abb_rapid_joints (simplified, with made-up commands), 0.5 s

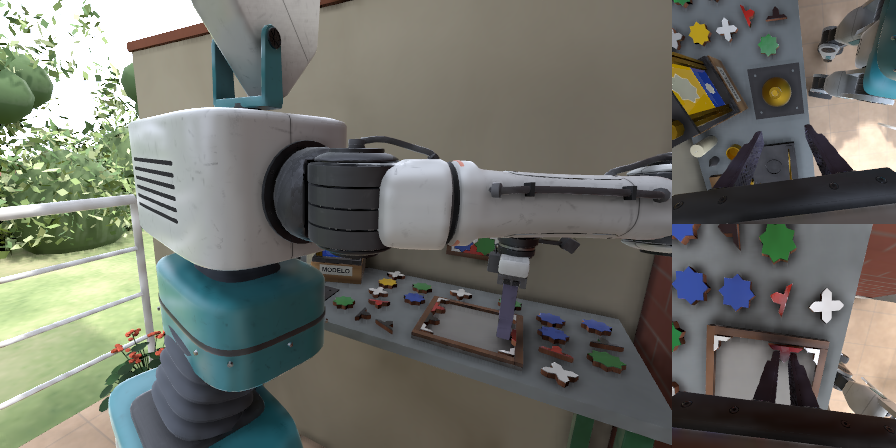R joints 91 48 -99 94 -90 81 -61, 490 -262 37, -1 0 -100, -96 -28 1, 15. L joints 103 71 -79 135 110 -103 -5, 298 267 190, 0 0 -100, -95 -30 0, 70. Torso joints 379. Base. Camera -179 -454 390, 67 71 -22, 73 -69 2
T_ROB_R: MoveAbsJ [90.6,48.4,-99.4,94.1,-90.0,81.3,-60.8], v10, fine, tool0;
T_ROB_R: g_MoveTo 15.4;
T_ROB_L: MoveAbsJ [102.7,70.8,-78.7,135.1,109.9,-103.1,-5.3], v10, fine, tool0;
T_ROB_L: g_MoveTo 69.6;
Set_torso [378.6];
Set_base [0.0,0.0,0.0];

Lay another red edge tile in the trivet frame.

T_ROB_R: MoveAbsJ [89.4,48.3,-99.9,94.2,-91.3,79.8,-60.4], v30, fine, tool0;
T_ROB_R: g_MoveTo 27.5;
